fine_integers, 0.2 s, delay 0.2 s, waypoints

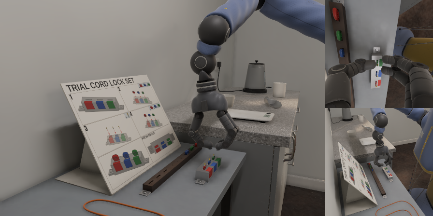R 484 101 59, -18 -5 -98, -94 -27 19, 12, tips 0 -18 159, 15 16 160, -15 16 160. Camera 47 806 334, 67 -72 -18, -73 -69 1
48366,10136,5879,23886,-17950,-1718,1200,0,-1827,15886,1517,1607,15981,-1517,1639,16013

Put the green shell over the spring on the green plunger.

56100,8015,5853,25542,-19174,545,1397,0,-1922,15877,1517,1723,15981,-1517,1755,16010
